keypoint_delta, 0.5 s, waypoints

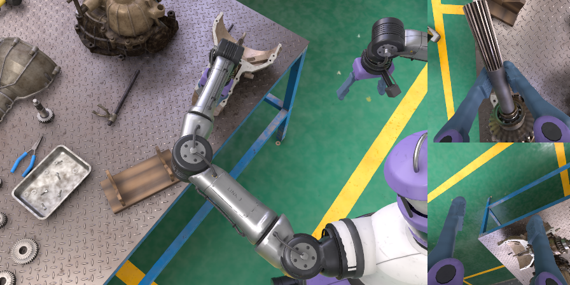R 361 1002 651, -1 100 0, -99 -1 -13, 94. L -52 1163 710, -32 93 -20, -89 -22 39, 12. Camera 2168, -2 89 45, 100 3 0

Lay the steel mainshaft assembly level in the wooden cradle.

R410537457374511485459459511 L527454440582510453563495474
